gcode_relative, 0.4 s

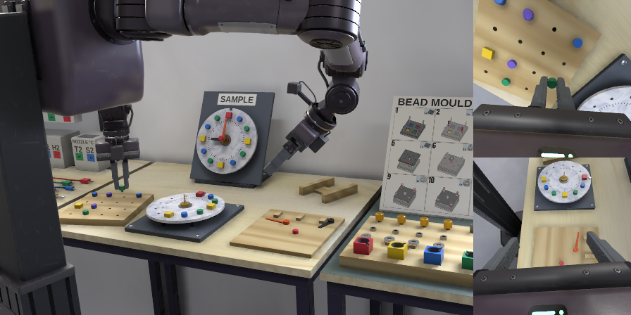R 410 -187 189, -28 64 -72, 92 40 0, 110. L 282 280 80, -4 -1 -100, 81 -59 -2, 14. Base. Camera -530 -1083 571, 65 71 -27, 73 -68 -7

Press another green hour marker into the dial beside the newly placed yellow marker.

T1 G91 G1 X0.8 Y-0.7 Z-0.4
T2 G91 G1 X-2.6 Y-99.7 Z9.7 A-5.3 B4.4 C-21.7 S0.0
